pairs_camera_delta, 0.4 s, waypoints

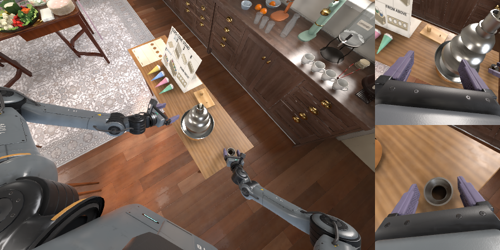R 299 181 879, 8 -48 88, 99 10 -4, 80. L -94 -74 695, 57 -34 75, 72 64 -25, 94. Head 25 69. Camera 1697, 0 -36 -93

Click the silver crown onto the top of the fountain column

R: position x=+0 y=+0 z=+0 rotation rx=+0.3 ry=+0.0 rz=-0.4 grip=-40 | L: position x=+0 y=+0 z=+0 rotation rx=+0.1 ry=+0.0 rz=+0.1 | head pan=-0.2 tilt=+0.0
